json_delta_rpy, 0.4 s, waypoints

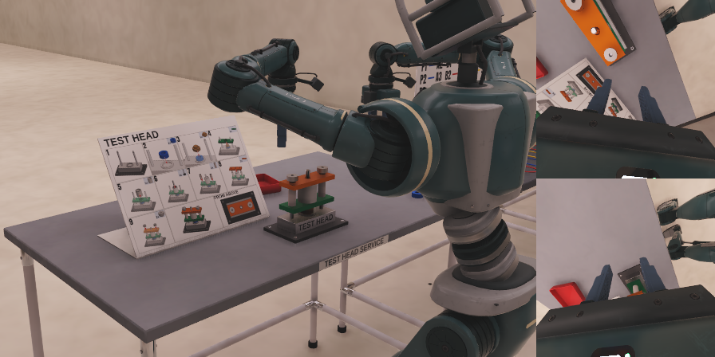R 409 -219 234, 0 0 -100, -97 25 0, 46. L 446 109 259, 0 0 -100, -70 71 0, 46. Base. Camera -645 1149 628, 71 -64 -30, -67 -74 0

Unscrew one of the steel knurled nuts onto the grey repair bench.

{"right": {"position": {"x": 8.6, "y": -6.8, "z": -22.3}, "rotation": {"roll": -0.1, "pitch": 0.0, "yaw": -38.1}}, "left": {"position": {"x": 4.3, "y": -30.3, "z": -27.6}, "rotation": {"roll": -0.2, "pitch": -0.4, "yaw": -50.0}}, "base": {"forward": -0.1, "left": 0.0, "turn_left": 0.0}}
